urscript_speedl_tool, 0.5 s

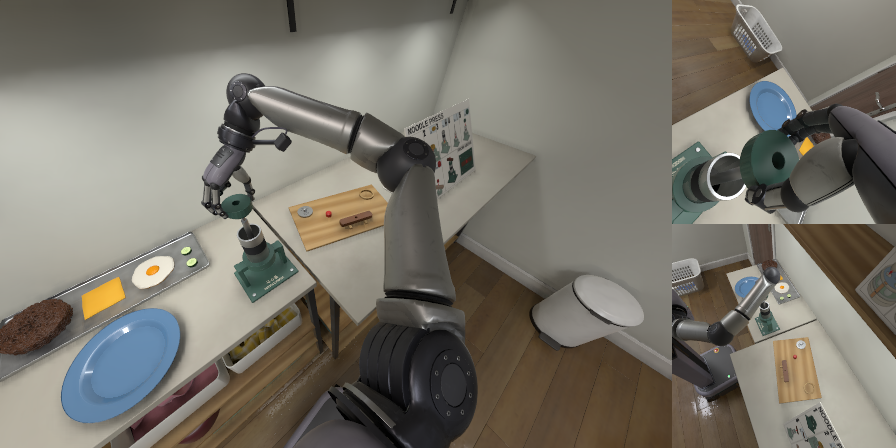R -206 311 345, 1 100 0, -67 0 -74, 52, tips 13 6 105, 20 70 105, 5 71 105, -8 36 47. Base. Head -49 47. Camera 586, 0 73 68, 100 0 0

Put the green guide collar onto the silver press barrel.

speedl(in_tool([0.000, 0.000, 0.025, 0.00, 0.00, 0.00]), a=5)
rq_move(138)
set_thumb([0.000, 0.000, 0.000])
set_index([0.000, 0.000, 0.000])
set_middle([0.000, 0.000, 0.000])
set_ring([0.000, 0.000, 0.000])
set_base([0.000, 0.000, 0.000])
set_head([0.00, 0.00])
